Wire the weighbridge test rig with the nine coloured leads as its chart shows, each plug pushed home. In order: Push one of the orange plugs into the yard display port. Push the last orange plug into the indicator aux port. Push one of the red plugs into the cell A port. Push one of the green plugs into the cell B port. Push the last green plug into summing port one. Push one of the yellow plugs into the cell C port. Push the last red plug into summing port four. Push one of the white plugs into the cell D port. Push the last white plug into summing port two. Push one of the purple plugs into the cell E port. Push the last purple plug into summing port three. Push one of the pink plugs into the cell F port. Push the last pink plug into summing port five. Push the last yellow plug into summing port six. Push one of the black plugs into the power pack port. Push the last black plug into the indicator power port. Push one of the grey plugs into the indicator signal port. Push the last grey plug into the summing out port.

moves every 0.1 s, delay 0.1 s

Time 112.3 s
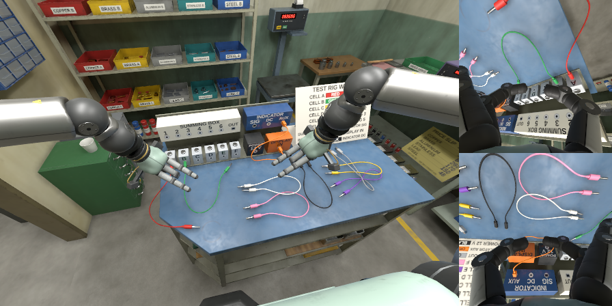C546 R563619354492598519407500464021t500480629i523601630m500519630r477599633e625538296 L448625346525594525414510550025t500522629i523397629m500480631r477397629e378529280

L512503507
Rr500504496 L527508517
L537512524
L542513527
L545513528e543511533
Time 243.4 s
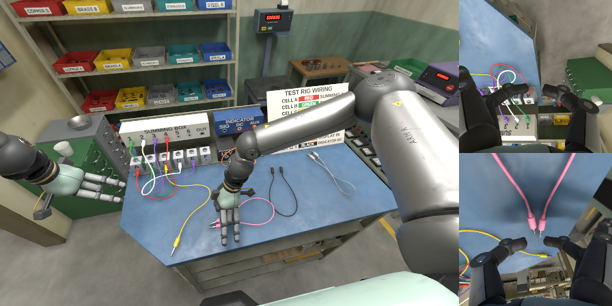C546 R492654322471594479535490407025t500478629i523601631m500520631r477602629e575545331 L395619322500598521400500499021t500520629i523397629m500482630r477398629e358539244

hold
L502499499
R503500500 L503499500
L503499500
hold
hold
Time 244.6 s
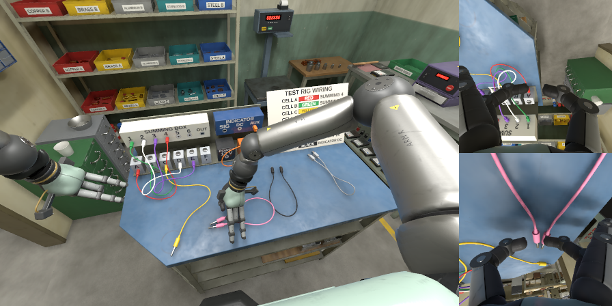C546 R497661326473594477541489409025t500478629i523601631m500520631r477602629e576548331 L395620322500598521400500499021t500520629i523397629m500482630r477398629e358539244

R492506494
R492504495
R496506497
R499504498
R501503498
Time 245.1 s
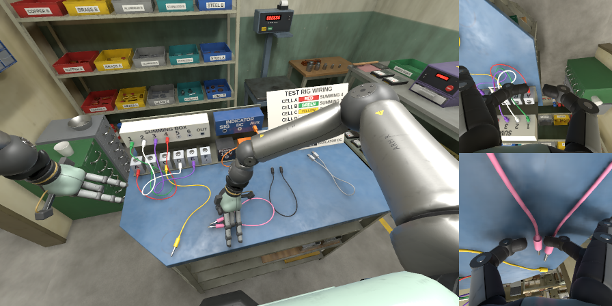C546 R494666325473594477541490409024t500479628i523601631m500520631r477602629e572551332 L395620322500598521400500499021t500520629i523397629m500482630r477398629e358539244

Rt500499502
hold
Rt500498503
hold
Rt500497504
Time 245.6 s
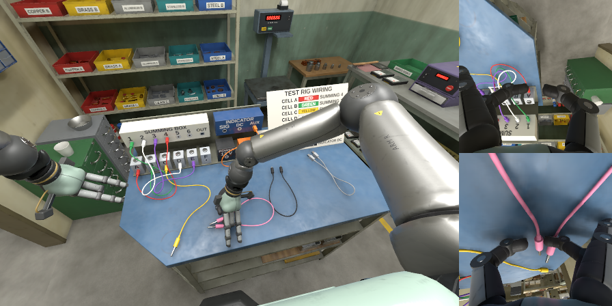C546 R494666325473594478541490409023t500480627i523601631m500520631r477602629e572551332 L395620322500598521400500499021t500520629i523397629m500482630r477398629e358539244

Rt500500503i500502498m500498500
Rt500503502m500495500
hold
Rt500503501m500495500
Rt500502501m500495500
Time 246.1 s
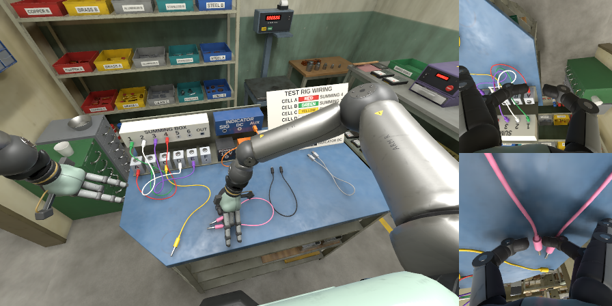C546 R493666325473594478541491409017t500482628i523600632m500516631r477602629e572551332 L395620322500598521400500499021t500520629i523397629m500482630r477398629e358539244

Rt500502501m500495500
Rt500502501m500495500
Rt500500501m500500499
Rt500505498i500501499m500489494r500497502
Rt500511494i500498501m500480486r500494505
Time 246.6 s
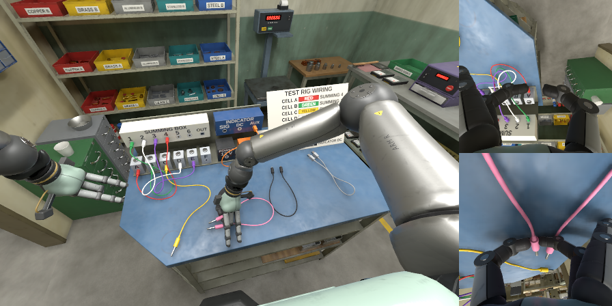C546 R493666325473594478541490409010t500484628i523600632m500512631r477602629e572551332 L395620322500598521400500499021t500520629i523397629m500482630r477398629e358539244

R502500497t500515491i500495504m500474481r500494505
R502491498i500494504r500494505
R502478499t500516491i500495504r500494505
R502461499t500513493i500496502m500479486r500493505
R501453499t500509495i500497502m500484490r500493504
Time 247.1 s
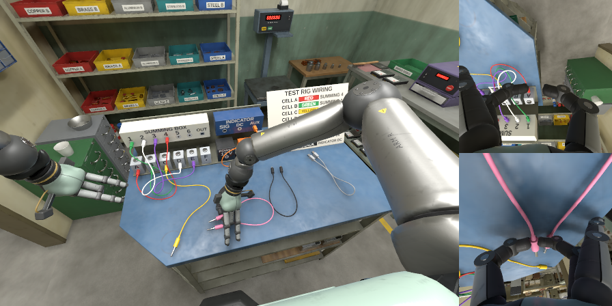C546 R494662324473594477541490409008t500485628i523590639m500510630r477595636e573549331 L395620322500598521400500499021t500520629i523397629m500482630r477398629e358539244

R502470499t500508496i500498501m500486491r500493504e505480497
Rt500509495i500496502m500483489r500493504
R501500499i500497502m500485491r500493504
Rt500507496i500497502m500487492r500493504
Ri500497501r500494503
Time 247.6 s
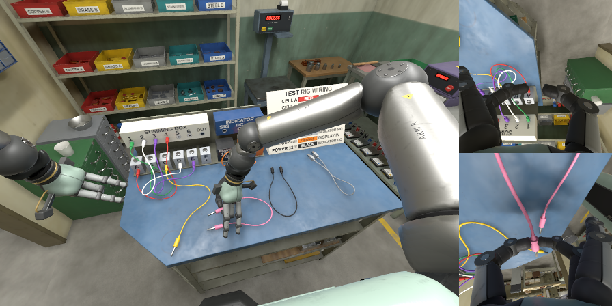C546 R494649324473594477541490409007t500485628i523585642m500510631r477584642e576541330 L395620322500598521400500499021t500520629i523397629m500482630r477398629e358539244

Ri500500499
R499498504500506499500i500500499
R496497512500515497500i500497501r500498500
R494497519499523496500i500494503
R492496523499529495500t500508496m500486491
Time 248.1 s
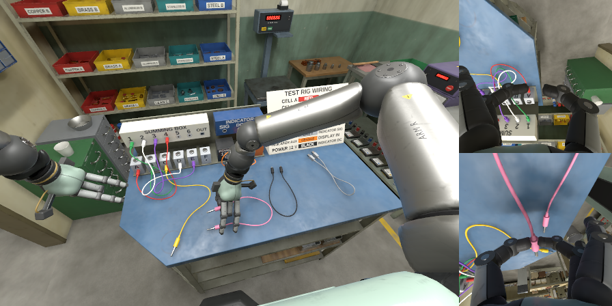C546 R493649327473594480531489406008t500485628i523583642m500510631r477578645e576541330 L395620322500598521400500499021t500520629i523397629m500482630r477398629e358539244

R491496526499533495500t500510495m500483489r500501500
R489495527499535496500t500511493m500481487e491502502
R490495528500536498500t500513492m500479485e492501501
R490494529500535499500t500514491m500477483e493505502
R490495528499536500500t500516490m500475480e492507502
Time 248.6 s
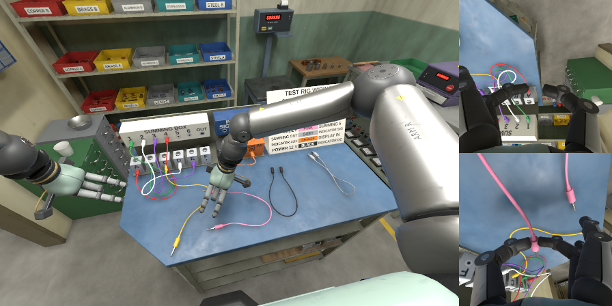C546 R487646342472596495470486406007t500485628i523578645m500510631r477578645e573542331 L395619322500598521400500499021t500520629i523397629m500482630r477398629e358539244

R490496528499536501500
R490496528499536503500m500474480
R490494529499536504500t500516490
R491497527498534505500
R491499526499531505500
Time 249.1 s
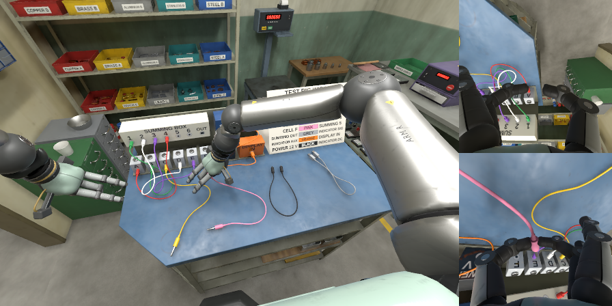C546 R482643358471595512418482446007t500485628i523578645m500510631r477578645e569546332 L395619322500598521400500499021t500520629i523397629m500482630r477398629e358539244

R493505524499525505500
R494512520500516504500e488512502
R496519516500508502500
R497522514501504501500t500515491i500499500m500476482r500499500
R498522511t500516490m500474480
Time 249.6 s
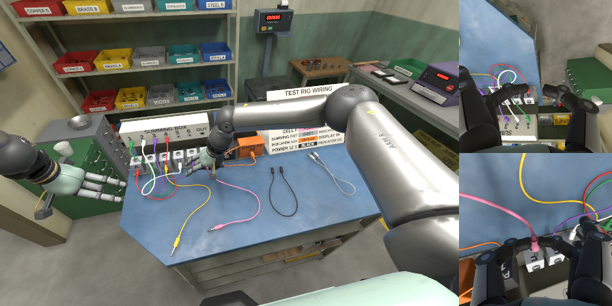C546 R477649371471593522405475482007t500485628i523578645m500510631r477578645e563553332 L395619322500598521400500499021t500520629i523397629m500482630r477398629e358539244

R499519509t500515491m500476482
R500512505t500511493i500498501m500480487r500498501
R501505501t500508496i500497501m500485492r500497501
Ri500498501r500499501
Ri500501500r500501500
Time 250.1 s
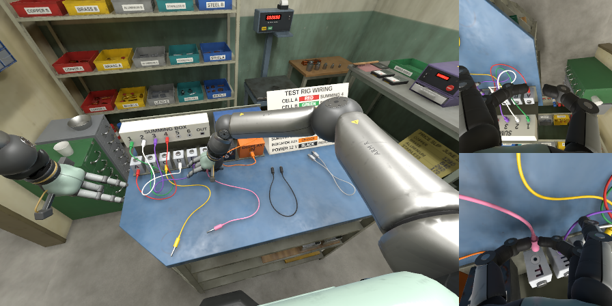C546 R477658375471593523405475483007t500485628i523576646m500510631r477576646e560559332 L395619322500598521400500499021t500520629i523397629m500482630r477398629e358539244

hold
hold
hold
R502499505500499501500
R503499511
R502500511
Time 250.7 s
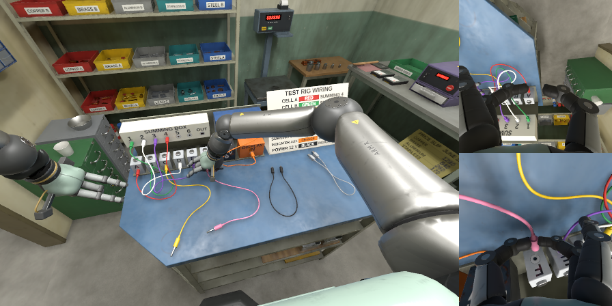C546 R477658376471593523405474482007t500485629i523577645m500510631r477577646e560559332 L395619322500598521400500499021t500520629i523397629m500482630r477398629e358539244

R500500510
R499499510
R498499509
Rt500511494m500483489r500501499
Rt500512493m500481487
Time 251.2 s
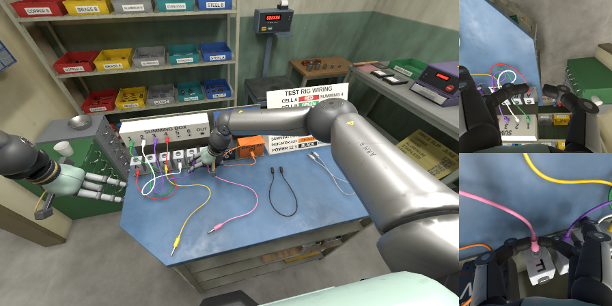C546 R476658382470593522405474482007t500485629i523577646m500510631r477577646e557560333 L395619322500598521400500499021t500520629i523397629m500482630r477398629e358539244

Rt500514492m500478485
Rt500515490m500476482
Rt500517490m500474480
Rt500517489m500473479
hold
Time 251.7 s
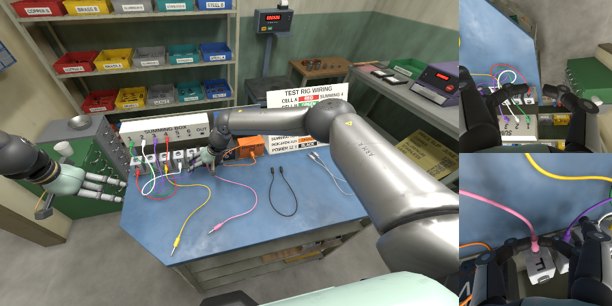C546 R476658383470593522405474482007t500485629i523577646m500510631r477577645e557560332 L395619322500598521400500499021t500520629i523397629m500482630r477398629e358539244

hold
Rt500514491m500477483
Rt500506497m500490495
Rt500499500m500499500
Rm500501500
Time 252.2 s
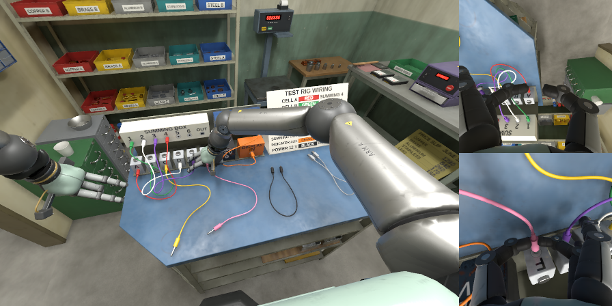C546 R476658383470593522405474482007t500485629i523577646m500510631r477577645e557560333 L395619322500598521400500499021t500520629i523397629m500482630r477398629e358539244

Rt500499500
Rt500499500m500501500
Rt500497500i500502499m500502500r500502499
Rt500495500i500508496m500507499r500506497
Rt500495500i500514492r500516491
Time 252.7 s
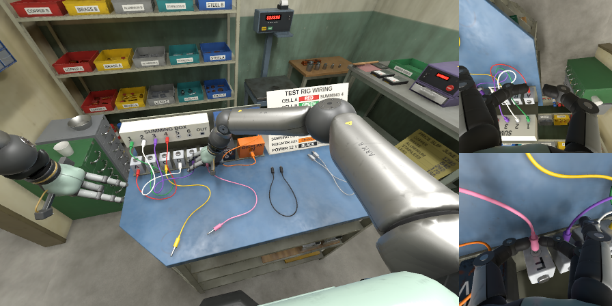C546 R476658383470593523405474482013t500483629i523578645m500513632r477578645e557560332 L395619322500598521400500499021t500520629i523397629m500482630r477398629e358539244

Rt500498500i500514492m500504499r500523486
R502499498t500501500i500513491m500501500
R504500491503500498500t500502500i500512491m500499500r500511491
R505500485507500497500t500502500i500509493r500504497e505494500
R504499487506500497500i500506495e503495500
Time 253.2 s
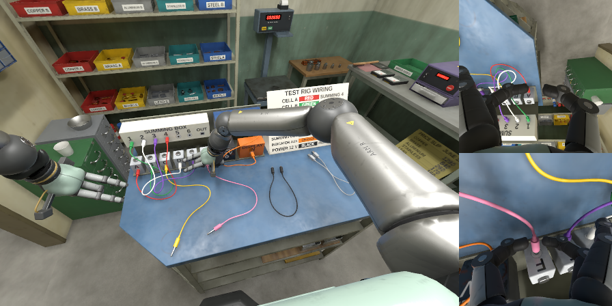C546 R477658381472593525405476481019t500481629i523598633m500517631r477601631e558560332 L395620322500598521400500499021t500520629i523397629m500482630r477398629e358539244

Ri500503497r500502498e498500500
hold
R501499500
hold
Ri500501500
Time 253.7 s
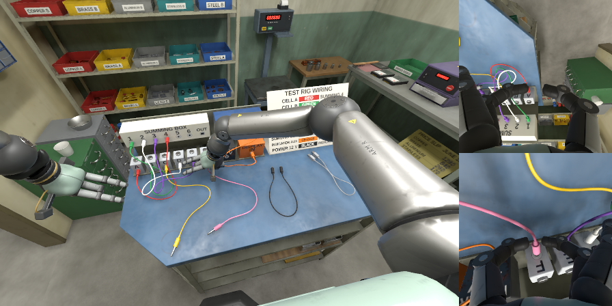C546 R477658379474592529404479480018t500481629i523602629m500517631r477603629e559559332 L395620322500598521400500499021t500520629i523397629m500482630r477398629e358539244

hold
hold
Rt500503500m500497500
Rt500505500m500495500
Rm500495500
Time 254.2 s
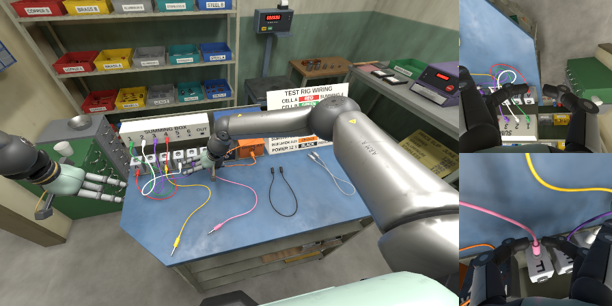C546 R477658379474592529404479480015t500482629i523603629m500515631r477603629e559559332 L395620322500598521400500499021t500520629i523397629m500482630r477398629e358539244

Rt500499500m500499500
Rt500503498i500499501m500494496r500498502
Rt500499500i500499500m500499500r500500501
Rm500499500
Rt500505498i500499501m500493497r500498501
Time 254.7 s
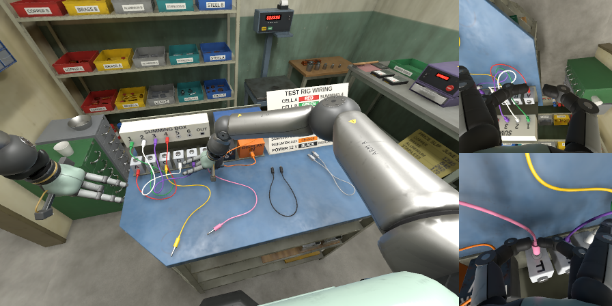C546 R477658379474592529404479480007t500485628i523601631m500510629r477602629e559559332 L395620322500598521400500499021t500520629i523397629m500482630r477398629e358539244

R501499501t500501501i500503497m500501501r500500499
R500498505500501501500t500502500i500504497m500499500
R500498509t500500501i500504497m500504502
R499498512501501500500
R498497514i500501499r500504496
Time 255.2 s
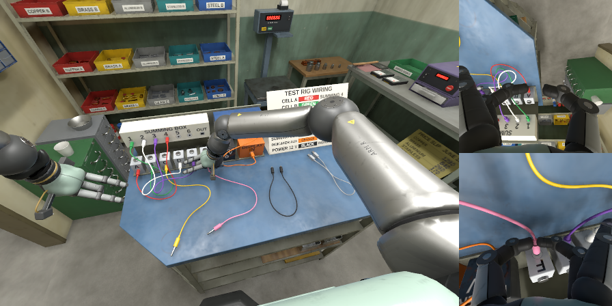C546 R477658381474592528404479481005t500488628i523602630m500510630r477598633e558559333 L395619322500598521400500499021t500520629i523397629m500482630r477398629e358539245

R498497516i500501499
R498498512t500499502 L501500501
R499498508
R500497506r500504496
R501497502501500501500t500499503
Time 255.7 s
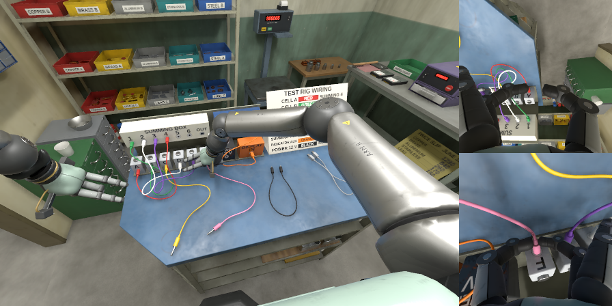C546 R476658384474592529404479481006t500488627i523601630m500511631r477598633e555560333 L395619322500598521400500499021t500520629i523397629m500482630r477398629e358539245

R501498499t500498503
hold
Rr500504496
hold
hold
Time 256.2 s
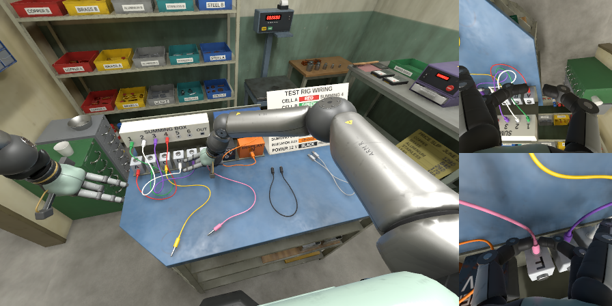C546 R477658382474592530404479481007t500487629i523601630m500511631r477597634e557559332 L396620322500598521400500499021t500520629i523397629m500482630r477398629e358539244

R502496498t500495502m500503500
R503491495t500490501m500506500
R504482490t500490500m500508500r500504497e505488501
R504473486t500494498e509481501
R505464481500498500500
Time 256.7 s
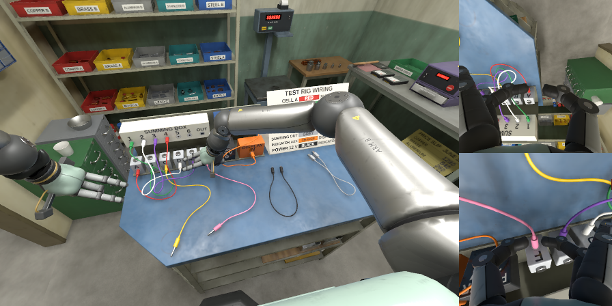C546 R477652379474592530404479481021t500479630i523601630m500518631r477598633e559556332 L396619322500598521400500499021t500520629i523397629m500482630r477398629e358539244

R506459477500496498500t500500499r500504496
R507463473500491496500
R508473471499485495500r500504497
R509485469499477493500r500503498
R509494468499470492500r500504497e503484498
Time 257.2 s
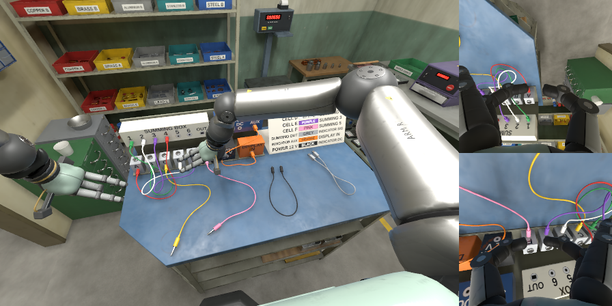C546 R480634366474593525408484464024t500478629i523601630m500520631r477601631e566543332 L396619322500598521400500499021t500520629i523397629m500482630r477398629e358539244

R508500468498466492500r500501499
R508502468498465493500
R509505467498464495500
R509504467498464497500
R510504467498464498500e501492498
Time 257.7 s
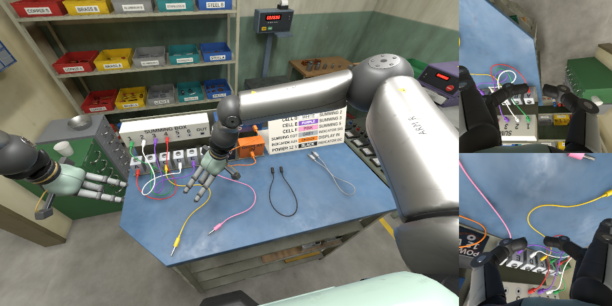C546 R484636348476597506448492415024t500478629i523601630m500520631r477602629e569538331 L396619322500598521400500499021t500520629i523397629m500482630r477398629e358539244

R509504468498464499500e499493499
R508504467498463500500e500497500
R508504468498464502500e502499500
R509505468497463504500e500498499
R509505468497464505500
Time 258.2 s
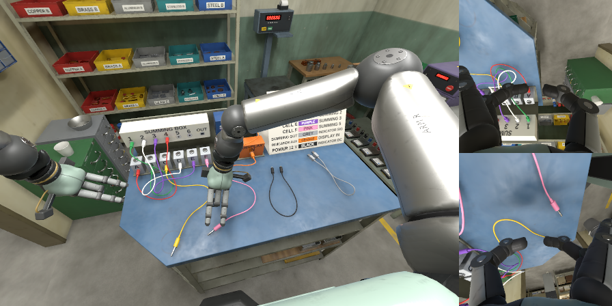C546 R488639330478597487514489402024t500478629i523601630m500520631r477602629e570535330 L395620322500598521400500499021t500520629i523397629m500482630r477398629e358539244

R508507469497467506500
R506510473497471506500
R504518479498479505500
R502525486499487503500
R500527492499494502500
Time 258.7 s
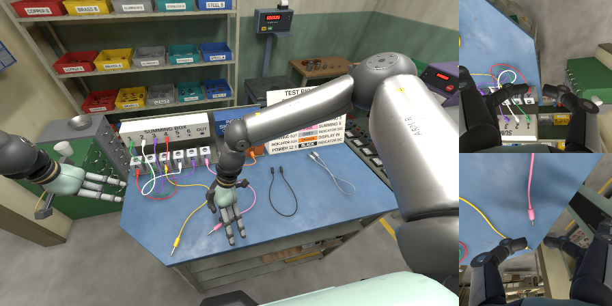C546 R491645316480594471562489422024t500478629i523601630m500520631r477602629e569537331 L395619322500598521400500499021t500520629i523397629m500482630r477398629e358539244

R499525495
R499515497
R501504499501500500500
hold
hold
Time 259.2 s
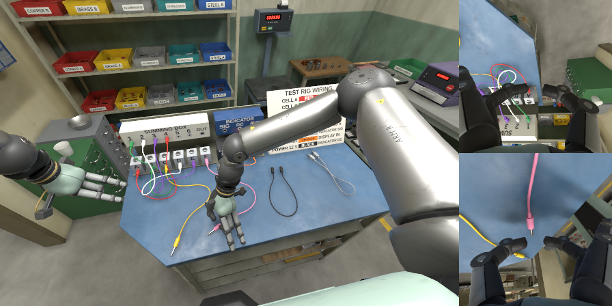C546 R490654315481594470565490425024t500478629i523601630m500520631r477602629e566544332 L396619322500598521400500499021t500520629i523397629m500482630r477398629e358539244

hold
hold
R502511501500502500500
R502522503500503500500
R502523503500503500500e496514502
R502518502500502501500e497510501
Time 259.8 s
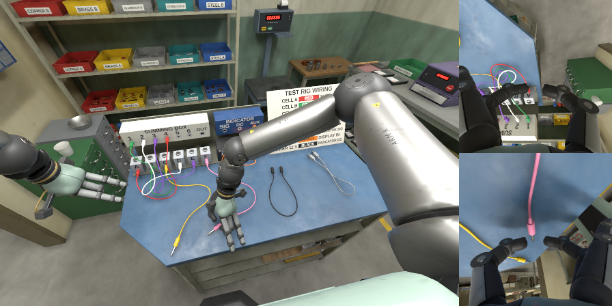C546 R491659316480594471563489423024t500478629i523601630m500520631r477602629e566548332 L395619322500598521400500499021t500520629i523397629m500482630r477398629e358539244

R502515500
R501511499
R501506499
hold
hold
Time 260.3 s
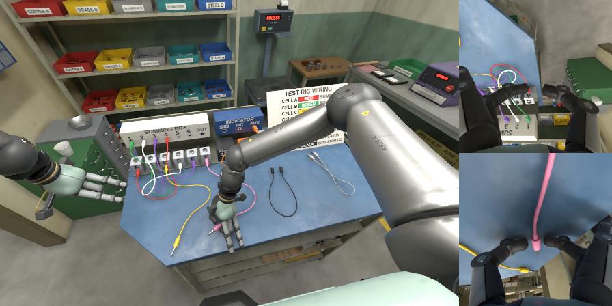C546 R490666317479593471562490422023t500480627i523601630m500520631r477602629e565552333 L395620322500598521400500499021t500520629i523397629m500482630r477398629e358539245

Rt500497503
hold
R504502499499501499500t500497504
Rt500496504
R504502500t500496504
Rt500496504
Rt500496504
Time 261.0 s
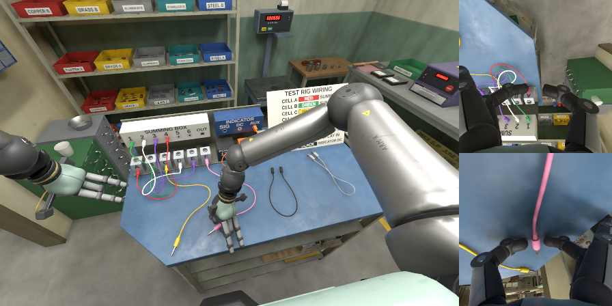C546 R491666317479593471562490422023t500479628i523601630m500520631r477602629e565552333 L396620322500598521400500499021t500520629i523397629m500482630r477398629e358539245

Rt500496504
Rt500499503m500498500
Rt500503501m500495500
Rt500504501m500495500
Rm500495500
Rt500502501m500495500
Rt500502501m500495500
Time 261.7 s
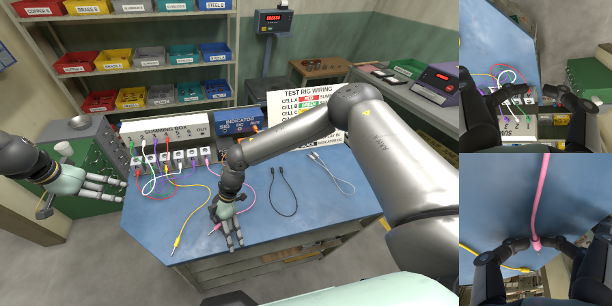C546 R491666317479593472561490422014t500483628i523601630m500515631r477602629e566551332 L396620322500598521400500499021t500520629i523397629m500482630r477398629e359539245

Rt500502501m500495500
Rt500498501i500501499m500499499
Rt500504498i500499500m500490494r500498502
Rt500510494i500497503m500481486r500495504
R503501498t500515491i500494505m500476482r500494505
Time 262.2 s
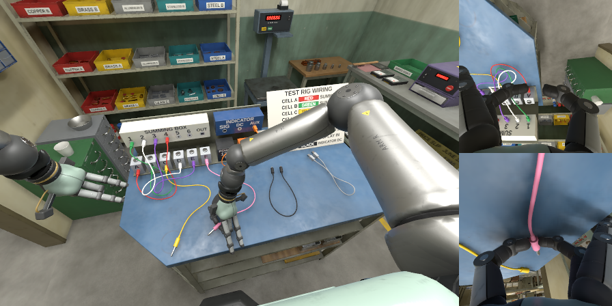C546 R491666317479593471561490422009t500484627i523599632m500510630r477602630e565552333 L396620322500598521400500499021t500520629i523397629m500482630r477398629e358539245

R503493498t500514492i500494505r500494505
R502484498t500515492i500493505m500476483r500494505
R501472499t500512494i500494504m500479486r500494505
R501463500t500509496i500495504m500484490r500493505
R500456502500502499500t500506498m500488493r500494504
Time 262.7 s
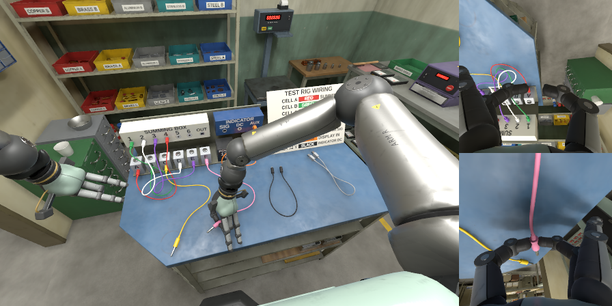C546 R491657317479593471561490422008t500485627i523588641m500510631r477593637e567548332 L395620322500598521400500499021t500520629i523397629m500482630r477398629e358539244

R497455505500506499500t500507497i500501499m500486492
R492463512501513498500r500497502e503478496
R487472520501520497500i500499500m500487492r500497502e498486498
R482481527500527497500t500508495i500497502m500485490r500498501e494494500
R479486531500532497500t500510494i500496502m500483488r500499500
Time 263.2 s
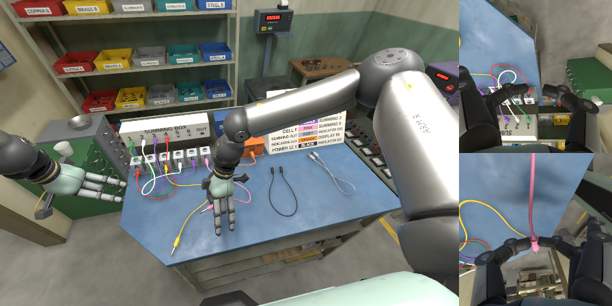C546 R486637324476594478540489409008t500485628i523587641m500510631r477587641e570535330 L395619322500598521400500499021t500520629i523397629m500482630r477398629e358539244

R478490532500533498500t500512493i500496502m500481486
R478491533500535500500t500513492i500498501m500478484r500498501
R478491534499535501500t500514491i500498501m500476482r500496502
R477490534498535502500t500515490i500498501m500475480
R477491533498535504500t500517490m500474480
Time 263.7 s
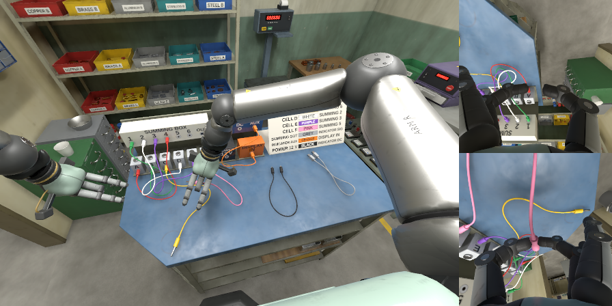C546 R474632343468595494477486404007t500485628i523582643m500510631r477583643e566538331 L396620322500598521400500499021t500520629i523397629m500482630r477398629e358539244

R478491533498535505500r500497501e488508502
R478491533497534506500e486506501
R477490533496533507500t500516490i500498500m500473479r500497501
R477491533496533508500
R478491533496533510500
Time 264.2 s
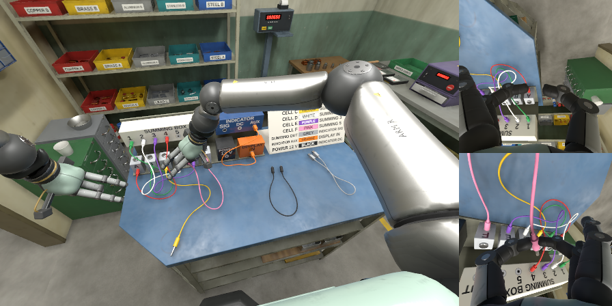C546 R461627362460591512425475438007t500486628i523580644m500511631r477579644e559541332 L396619322500598521400500499021t500520629i523397629m500482630r477398629e358539244

R480493533495531510500i500498501r500499501
R482496531495526510500
R486503527497518508500
R491510523499510504500
R495513519500505502500
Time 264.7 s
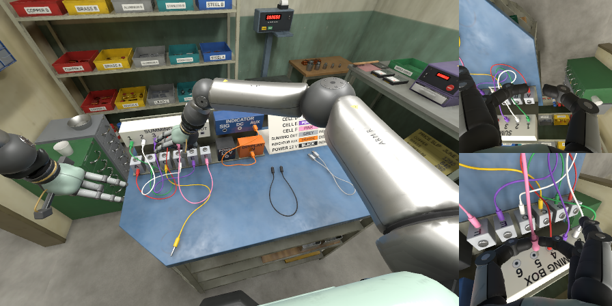C546 R451626380455586524411459480007t500486628i523577645m500511631r477578645e551549332 L396619322500598521400500499021t500520629i523397629m500482630r477398629e359539244

R497512514t500514491m500475481
R500507507t500513492m500477483
Rt500509495i500497501m500482488r500498500
Rt500507496i500498501m500485491
Ri500499500
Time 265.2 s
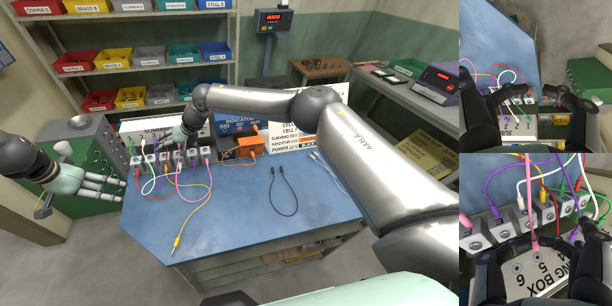C546 R449631385455585526411458483007t500486628i523576646m500510631r477576646e546553332 L396619322500598521400500499021t500520629i523397629m500482630r477398629e359539244

Ri500501500r500501500
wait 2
R500499504499501500500
R498499509498502500500
R498499509498502500500
R498499507
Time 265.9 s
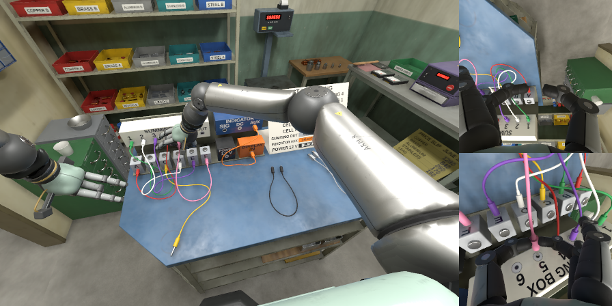C546 R449631387455586525411458485007t500486628i523577646m500510631r477577646e544553332 L396619322500598521400500499021t500520629i523397629m500482630r477398629e358539244

R499499507
R500499508500498501500
R500499508500497501500
R500499508501497500500
Rt500509495i500501499m500483489r500501499
